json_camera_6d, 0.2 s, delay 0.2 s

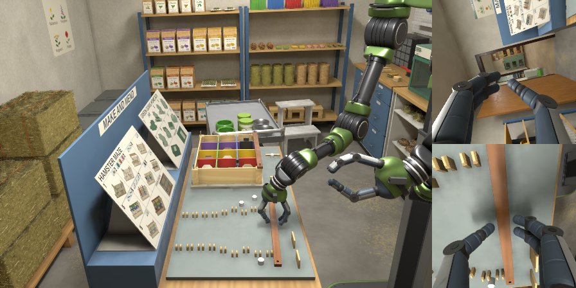R 217 281 1321, 7 91 40, 99 -2 -11, 31, tips 0 -25 145, 12 23 147, -12 23 147. L 261 69 777, -99 -2 16, -1 100 8, 12, tips 0 15 145, 12 -14 147, -12 -14 147. Base. Camera 1710, -4 -91 -40
{"right": {"position": [0.217, 0.281, 1.321], "rotation": [0.088, -0.408, 0.909, 0.994, -0.024, -0.108], "gripper": 0.031, "thumb": [0.000, -0.025, 0.145], "index": [0.012, 0.023, 0.147], "middle": [-0.012, 0.023, 0.147]}, "left": {"position": [0.261, 0.069, 0.777], "rotation": [0.164, -0.081, 0.983, -0.010, 0.996, 0.083], "gripper": 0.012, "thumb": [0.000, 0.015, 0.145], "index": [0.012, -0.014, 0.147], "middle": [-0.012, -0.014, 0.147]}, "base": [0.000, 0.000, 0.000]}

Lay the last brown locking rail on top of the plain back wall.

{"right": {"position": [0.217, 0.298, 1.328], "rotation": [0.087, -0.410, 0.908, 0.994, -0.025, -0.107], "gripper": 0.031, "thumb": [0.000, -0.024, 0.145], "index": [0.012, 0.023, 0.146], "middle": [-0.012, 0.023, 0.146]}, "left": {"position": [0.261, 0.069, 0.777], "rotation": [0.164, -0.080, 0.983, -0.009, 0.997, 0.083], "gripper": 0.012, "thumb": [0.000, 0.014, 0.145], "index": [0.012, -0.014, 0.147], "middle": [-0.012, -0.015, 0.146]}, "base": [0.000, 0.000, 0.000]}
